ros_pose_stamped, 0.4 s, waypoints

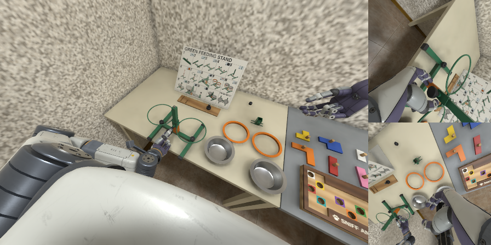R 560 -224 1186, -32 88 -34, 12 -32 -94, 32, tips 15 23 124, 24 70 126, 7 70 125, -10 40 66, -21 39 60. L 393 242 944, 99 -14 0, -5 -42 91, 46, tips 15 -17 125, 23 -77 125, 6 -77 126, -10 -40 66, -21 -39 60. Base. Head 24 54. Camera 117 31 1493, 54 24 -81, 41 -91 0
right_pose: {position: {x: 0.5599, y: -0.2238, z: 1.1859}, orientation: {x: -0.807, y: -0.143, z: 0.101, w: 0.564}}
right_gripper: {position: 0.0318}
right_thumb: {thumb_x: 0.0146, thumb_y: 0.0234, thumb_z: 0.1243}
right_index: {index_x: 0.0240, index_y: 0.0703, index_z: 0.1256}
right_middle: {middle_x: 0.0065, middle_y: 0.0701, middle_z: 0.1248}
right_ring: {ring_x: -0.0098, ring_y: 0.0401, ring_z: 0.0656}
right_little: {little_x: -0.0214, little_y: 0.0392, little_z: 0.0597}
left_pose: {position: {x: 0.3931, y: 0.2422, z: 0.9442}, orientation: {x: 0.622, y: 0.338, z: 0.568, w: 0.419}}
left_gripper: {position: 0.0455}
left_thumb: {thumb_x: 0.0151, thumb_y: -0.0168, thumb_z: 0.1245}
left_index: {index_x: 0.0234, index_y: -0.0774, index_z: 0.1250}
left_middle: {middle_x: 0.0061, middle_y: -0.0772, middle_z: 0.1255}
left_ring: {ring_x: -0.0100, ring_y: -0.0402, ring_z: 0.0660}
left_little: {little_x: -0.0212, little_y: -0.0391, little_z: 0.0596}
base: {forward: 0.0000, left: 0.0000, turn_left: 0.000}
head: {pan: 0.423, tilt: 0.938}

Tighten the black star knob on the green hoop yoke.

right_pose: {position: {x: 0.5606, y: -0.2241, z: 1.1860}, orientation: {x: -0.809, y: -0.142, z: 0.100, w: 0.562}}
right_gripper: {position: 0.0321}
right_thumb: {thumb_x: 0.0147, thumb_y: 0.0235, thumb_z: 0.1244}
right_index: {index_x: 0.0240, index_y: 0.0708, index_z: 0.1256}
right_ring: {ring_x: -0.0099, ring_y: 0.0399, ring_z: 0.0659}
right_little: {little_x: -0.0212, little_y: 0.0393, little_z: 0.0598}
left_pose: {position: {x: 0.3933, y: 0.2416, z: 0.9442}, orientation: {x: 0.623, y: 0.339, z: 0.567, w: 0.419}}
left_gripper: {position: 0.0367}
left_thumb: {thumb_x: 0.0151, thumb_y: -0.0218, thumb_z: 0.1245}
left_index: {index_x: 0.0234, index_y: -0.0734, index_z: 0.1260}
left_middle: {middle_x: 0.0061, middle_y: -0.0722, middle_z: 0.1255}
left_ring: {ring_x: -0.0100, ring_y: -0.0404, ring_z: 0.0655}
left_little: {little_x: -0.0209, little_y: -0.0390, little_z: 0.0596}
base: {forward: -0.0001, left: -0.0002, turn_left: -0.001}
